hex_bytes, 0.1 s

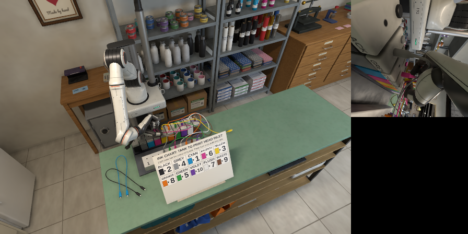R -150 978 816, 84 53 12, -13 -1 99, 0, tips 23 54 155, 26 81 158, 9 64 89, -15 61 79, -31 59 73. Base. Camera 1960, -5 73 69, 100 7 0

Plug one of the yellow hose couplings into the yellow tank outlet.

80E80380F800800800FF6800800800800800800800800800800800800800800800800800800
